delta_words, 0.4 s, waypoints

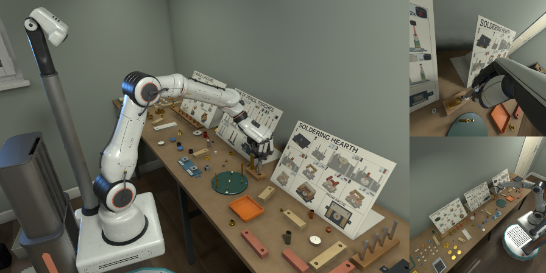R 201 699 1084, 1 100 0, 89 0 -46, 8, tips 21 51 176, 34 84 178, 9 76 177, -14 57 86, -30 57 78. Base. Camera 827, -3 48 88, 100 7 0

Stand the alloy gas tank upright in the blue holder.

R left 6 up 72 away 1 ccw 1 close 8t501505498i499496499m500498499r499501495l500501496
